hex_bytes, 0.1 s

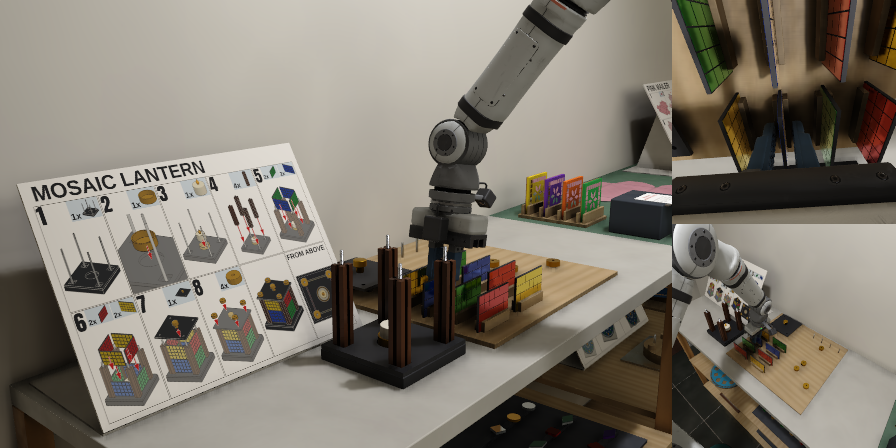R 154 381 1089, -12 98 -14, 74 0 -67, 18. Camera 423, -1 24 97, 100 2 0

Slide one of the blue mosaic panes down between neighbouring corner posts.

8018007CD80D8A27FED5D
